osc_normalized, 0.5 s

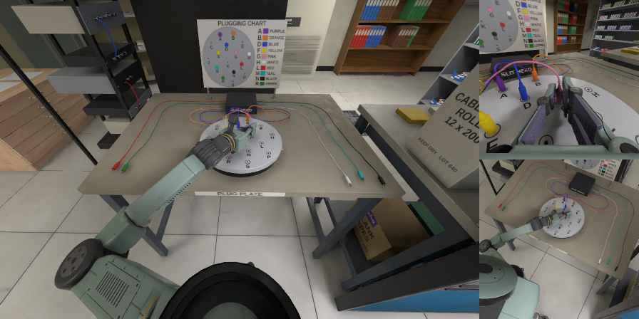R 794 -121 903, 74 -64 -21, -64 -76 3, 11. Base. Camera 237 -10 1302, 70 -9 -71, -12 -99 0

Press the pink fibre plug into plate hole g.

[-0.004, 0.001, 0.001, -0.001, -0.007, -0.002, 0.60, 0.000, 0.000, 0.000]
